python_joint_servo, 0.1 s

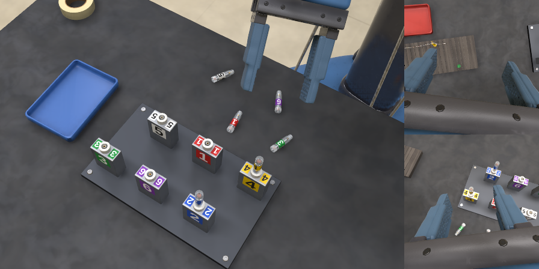R joints -28 4 114 0 -72 168, 539 26 188, 63 33 -70, 59 -79 15, 60. L joints 11 8 117 7 -95 164, 556 282 199, 51 -3 -86, -12 -99 -4, 94. Torso joints 724. Camera 823 169 595, -37 -34 -86, -69 73 1
right.servo_j([-0.486, 0.068, 1.988, -0.002, -1.262, 2.925])
right.gripper.move(0.060)
left.servo_j([0.198, 0.146, 2.048, 0.129, -1.666, 2.865])
left.gripper.move(0.094)
torso.move(0.724)

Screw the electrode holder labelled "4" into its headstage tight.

right.servo_j([-0.487, 0.020, 2.017, -0.005, -1.167, 2.925])
left.servo_j([0.198, 0.146, 2.047, 0.129, -1.665, 2.864])
